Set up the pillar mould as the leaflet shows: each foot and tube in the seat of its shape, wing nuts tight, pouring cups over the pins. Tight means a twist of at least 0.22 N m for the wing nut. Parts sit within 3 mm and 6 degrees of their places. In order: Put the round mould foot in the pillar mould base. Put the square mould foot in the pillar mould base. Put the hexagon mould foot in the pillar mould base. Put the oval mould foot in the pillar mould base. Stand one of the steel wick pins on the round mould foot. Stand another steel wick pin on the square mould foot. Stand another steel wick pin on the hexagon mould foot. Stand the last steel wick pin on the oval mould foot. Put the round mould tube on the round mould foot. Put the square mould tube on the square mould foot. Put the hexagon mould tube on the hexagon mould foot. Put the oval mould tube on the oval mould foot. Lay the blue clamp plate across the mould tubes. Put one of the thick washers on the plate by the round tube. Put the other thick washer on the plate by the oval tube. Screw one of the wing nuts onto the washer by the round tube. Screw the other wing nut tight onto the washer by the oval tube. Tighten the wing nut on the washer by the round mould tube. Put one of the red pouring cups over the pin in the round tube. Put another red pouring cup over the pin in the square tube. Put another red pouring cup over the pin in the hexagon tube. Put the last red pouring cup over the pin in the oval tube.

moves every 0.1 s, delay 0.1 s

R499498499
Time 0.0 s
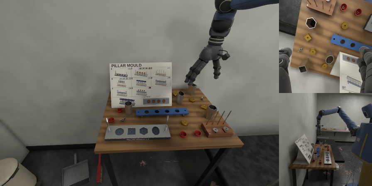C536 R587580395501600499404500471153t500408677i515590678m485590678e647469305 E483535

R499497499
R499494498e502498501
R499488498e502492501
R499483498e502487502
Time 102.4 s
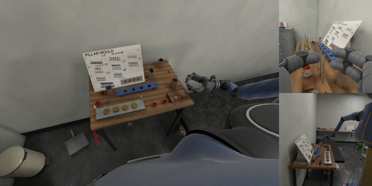C554 R583660388400500510510500600020t500478659i515520660m485520660e677560315 E478553

R498501498
hold
hold
hold
hold
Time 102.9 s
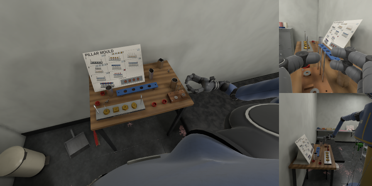C554 R583662388401500510510499599020t500478659i515520660m485520660e676562317 E478553

hold
R498497499
hold
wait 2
R496503499
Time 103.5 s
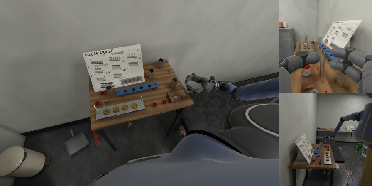C554 R582661388401499510510499599020t500478659i515520660m485520660e676562317 E478553

R493509498499501499500
R489512499
R487511499
R486509500
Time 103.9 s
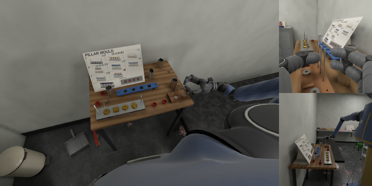C554 R579666388401500511511500599020t500478659i515520660m485520660e674565320 E478553

R487505500
R490501499
R493499499
R495498499
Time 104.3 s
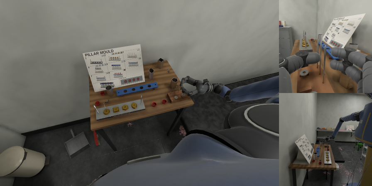C554 R575669388401500511511500599020t500478659i515520660m485520660e673566322 E478553

hold
hold
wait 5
Rt500506500i500495500m500495500
hold
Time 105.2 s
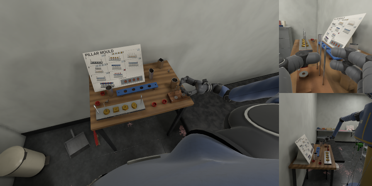C554 R574669388401500511511500599020t500478659i515520660m485520660e673566322 E478553

Rt500506500i500495500m500495500
Rt500504500i500495500m500495500
Rt500503500i500495500m500495500
Rt500503500i500495500m500495500
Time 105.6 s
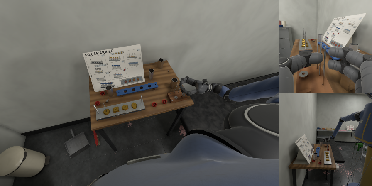C554 R574669388401500511511500599007t500485659i515514660m485514660e673566322 E478553

Rt500503500i500495500m500495500
Rt500504500i500495500m500495500
Rt500504500
Rt500500499i500499499m500499499
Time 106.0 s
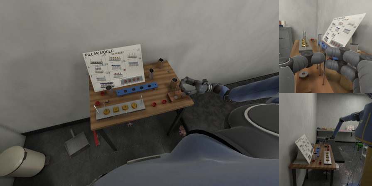C554 R574669388401500511511500599000t500488659i515509661m485509661e673566322 E478553

R499498498t500501498i500498498m500498498
Rt500502498
Ri500498499m500497498
R500495499m500498499
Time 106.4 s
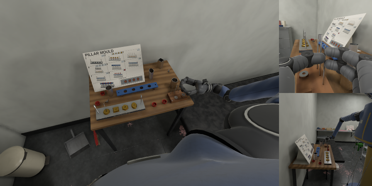C554 R574669388401500511511500599000t500489658i515508659m485508660e673566322 E478553

R501491498
R501483498t500502499
R501473498i500498499m500498499
R500461498t500503498i500497499m500497499
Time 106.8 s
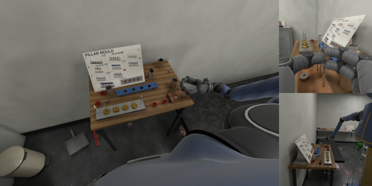C554 R575664388401500511511500599000t500489658i515508660m485508659e676562317 E478553

R500452498t500504498
R500446498
R500443498
R498443498m500497499
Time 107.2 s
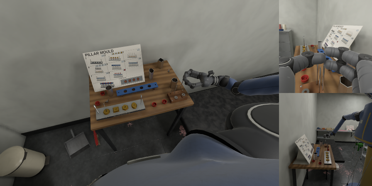C554 R575643388401500511511500599000t500489658i515508660m485507660e682550302 E478553

R496444497
R486457491
R469480481
R457499475
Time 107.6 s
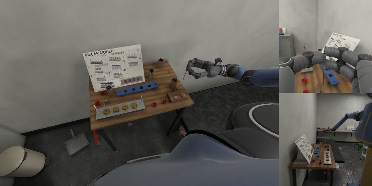C554 R572624387401501511511500599000t500489658i515507660m485507660e685543293 E478553

R452508474
R452512474
R453513473
R453512473
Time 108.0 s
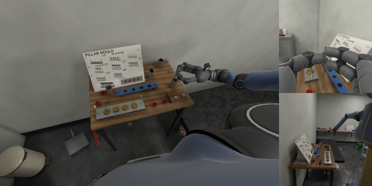C554 R550628375401500511511500599000t500489658i515507660m485507660e683546299 E478553

R452513474
R451513476
R450513479
R449513481
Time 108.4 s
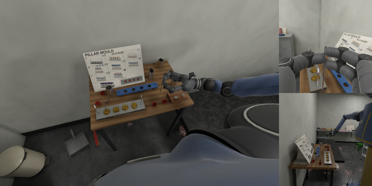C554 R529634365401500511511500599000t500489658i515507660m485507660e679554311 E478553

R449513482
R449512484e479528535
R448512487501499500500
R447512489
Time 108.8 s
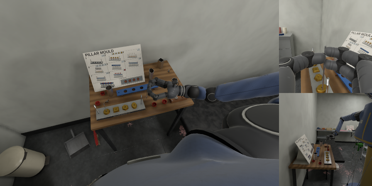C554 R507640359401500511511500599000t500489658i515507660m485507660e670568327 E478553

R447513490
R447512492e468533535
R447512493e463533535
R448512494e464532531
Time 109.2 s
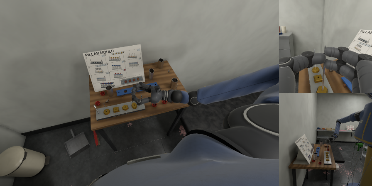C554 R484646355400499510510499600000t500489658i515507660m485507660e655583343 E478553

R448512493e462533528
R455513494e465529523
R466514495e471524516
R479514497e482517509
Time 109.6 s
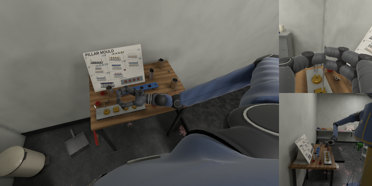C554 R463652353400499510510499600000t500489658i515507660m485507660e640597354 E478553

R491512498e491510503
R498508498
hold
R500500499
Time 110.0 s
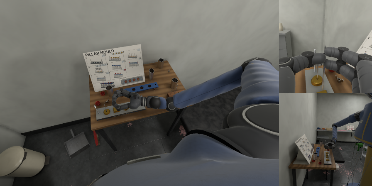C554 R459657353401500510510499599000t500489658i515507660m485507660e637600355 E478553

hold
hold
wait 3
R500500498
hold
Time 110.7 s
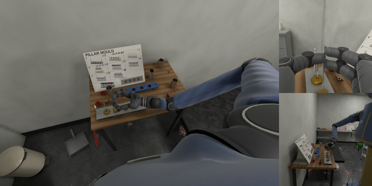C554 R460657353401500510510499599000t500489658i515507660m485507660e637600355 E478553

hold
hold
R499502500i500496498
R499505501499500500500
R499506500
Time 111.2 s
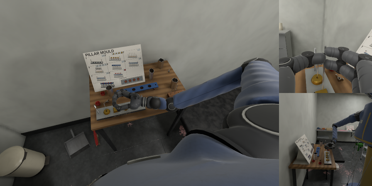C554 R460659353401500510510500599000t500489658i515507660m485507660e637601355 E478553

R500506499
R500505499
R499505499
R499505498
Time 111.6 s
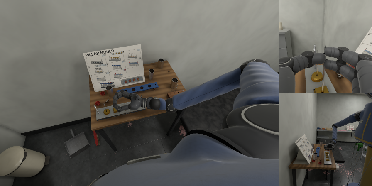C554 R460661354401500510510500599000t500489658i515507660m485507660e636602355 E478553

R499505498
R499507499
R499508499
R500508499
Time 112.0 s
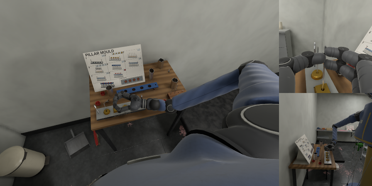C554 R460665354401500510510501599000t500489658i515507660m485507660e635604354 E478553

R500508499e497503501
R500507499e497502501
R499505499
R499502499
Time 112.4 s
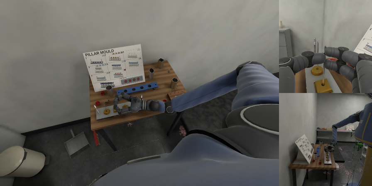C554 R460668354401500510510501599000t500489658i515507660m485507660e634605355 E478553

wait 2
Rt500503498i500497498m500498499
Rt500501500i500499500m500499500
R499497498t500499500i500501500m500501500
R500496498t500498500i500502500m500502500
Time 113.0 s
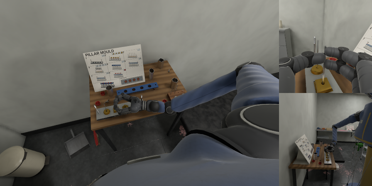C554 R460669354401500510510501599000t500489659i515507660m485507660e634605355 E478553

R500493499t500496500i500504500m500504500
R500488499t500492500i500509500m500509500
R502479499t500491500i500511500m500512500
R505469500500501500500i500509500e514481498
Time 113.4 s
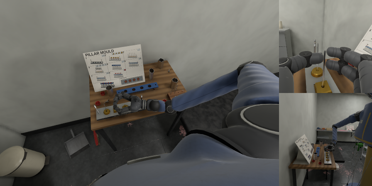C554 R460664354401500510510500599011t500482659i515515660m485515660e636603354 E478553

R515462502500502500500e522473494
R526460504500503499500m500502500
R538469507500504499500
R547480509500504499500
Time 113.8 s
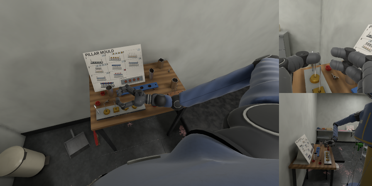C554 R469650356401501514514501599020t500478658i515520660m485520660e644593351 E478553

R551492511500505499500
R552499512500506499500e534471469
R552502512501506500500e530472471
R552503512501506500500
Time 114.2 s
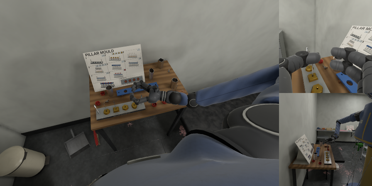C554 R494647362403503523523500597020t500478658i515520660m485520660e663577335 E478553

R553503512500506500500
R553503511500506500500
R553502512500506500500
R552503512500506500500
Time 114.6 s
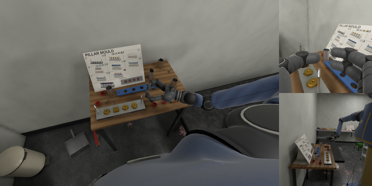C554 R514649367405504531531500595020t500478658i515520660m485520660e671569325 E478553

R551502512501506500500
R552503512501506501500
R552503512501506501500
R552503511500506501500
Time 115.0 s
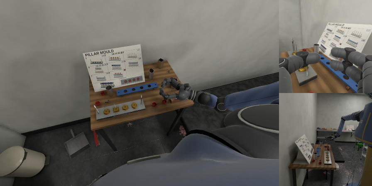C554 R541650373408503540540499592020t500478658i515520660m485520660e679558312 E478553

R552502511500506501500
R552502511501506502500
R550504511501506502500
R547507511501506502500
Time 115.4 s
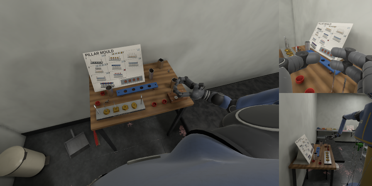C554 R561652378411502546546500589020t500478658i515520660m485520660e681553308 E478553

R535515508501505501500
R521521504501503501500
R508519502
R502513500
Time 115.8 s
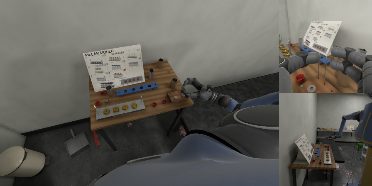C554 R575659381414500551551500586020t500478658i515520660m485520660e680554308 E478553

R499505499500501500500
hold
hold
R494504503
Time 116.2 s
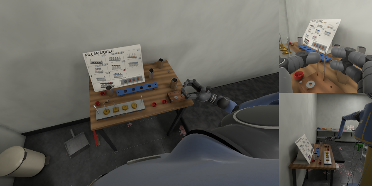C554 R575661381414500551551500586020t500478658i515520660m485520660e679558310 E478553

R488510507
R486513508
R487512507
R488509505e493512513
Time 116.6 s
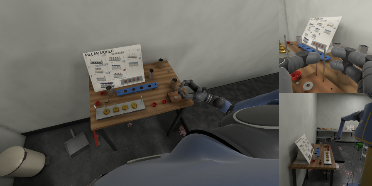C554 R570667385414500551551500586020t500478658i515520660m485520660e677564315 E478553

R490505504
R491501504
R493500502
R496499500
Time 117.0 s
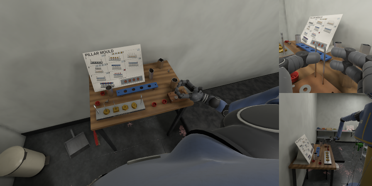C554 R567669387414500552552500586020t500478658i515520660m485520660e675566318 E478553

hold
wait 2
Rt500506500i500495500m500495500
hold
Ri500495500m500495500
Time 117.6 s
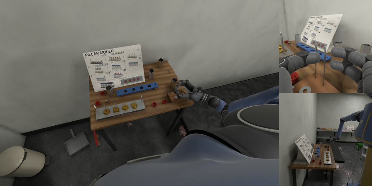C554 R566669387414500552552500586015t500481659i515518660m485519660e675566318 E478553

Rt500503500i500495500m500495500
Rt500503500i500495500m500495500
Rt500503500i500495500m500495500
Rt500504500i500495500m500495500
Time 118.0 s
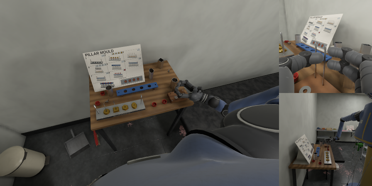C554 R566669387414500552552500586005t500485659i515512660m485513660e675566318 E478553

Rt500504500i500495500m500495500
Rt500504500m500496500
Rt500499500i500499500m500499500
Rt500501498i500499498m500498498
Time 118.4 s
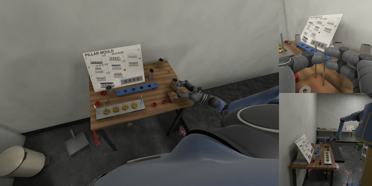C554 R566669387414500552552500586000t500489659i515508661m485509661e675566318 E478553

Rt500502498i500498498
hold
Rm500498499
hold
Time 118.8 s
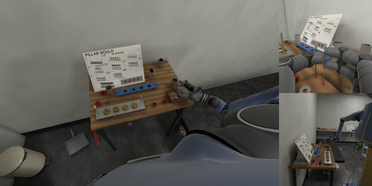C554 R566669387414500552552500586000t500489658i515508659m485508660e675566318 E478553

hold
R500494499
R501487498
R501477497
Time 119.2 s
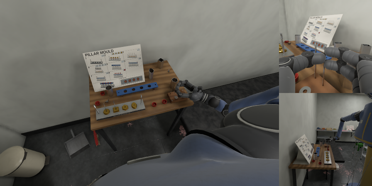C554 R567667387414500552552500586000t500489658i515508660m485508660e675566317 E478553

R500467498
R500455499500500500500
R499448498t500502499i500498499
R495444496t500503498i500497499m500498499
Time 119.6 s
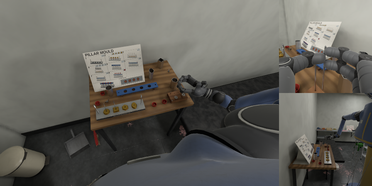C554 R567649387415500552552500585000t500489658i515508659m485508659e681552306 E478553

R490445492
R480452486t500504498m500497499e508477473
R469463480e505488482
R460480474
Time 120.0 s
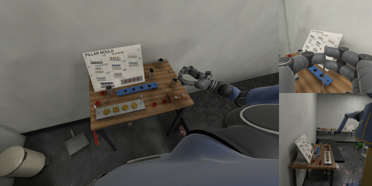C554 R560631383415500552552500585000t500489658i515508660m485508660e684542296 E478553

R455496471
R453508471
R452514473
R451516475
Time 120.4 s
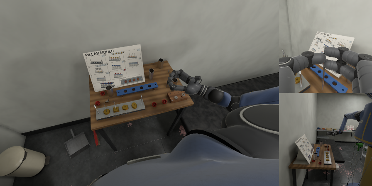C554 R541630372415500552552500585000t500489658i515508660m485507660e683546301 E478553

R451516477
R449516480
R448516483
R447516486e470547540
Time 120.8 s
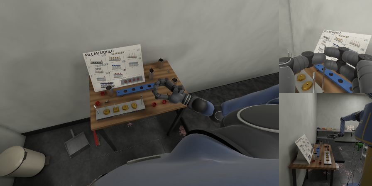C554 R517639362414500552552500586000t500489658i515508660m485507660e673570321 E478553

R447516489499500500500e465547540
R447515493
R447515494
R448515495
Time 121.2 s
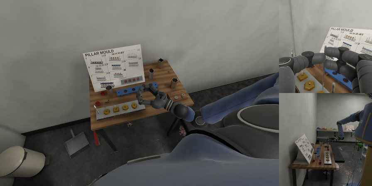C554 R494646359414500552552501586000t500489658i515508660m485507660e657591338 E478553

R450516495e458542526
R460516496e463533521
R472516497
R485513497
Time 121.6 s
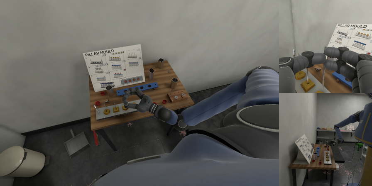C554 R477654358414500552552501586000t500489658i515508660m485507660e641607347 E478553

R495510498
R500506498
hold
hold
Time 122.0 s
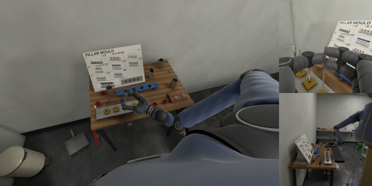C554 R475657358414500552552501586000t500489658i515508660m485507660e639610347 E478553

R499499499
R499499499
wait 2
R500502498
R500505497501500500500
R500507498
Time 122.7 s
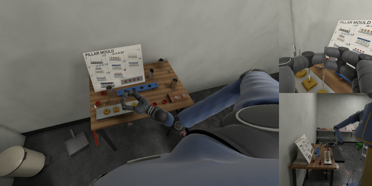C554 R476658358414500552552500586000t500489658i515508660m485507660e639611347 E478553

R500507499
R499505499
R499504498
R500505498
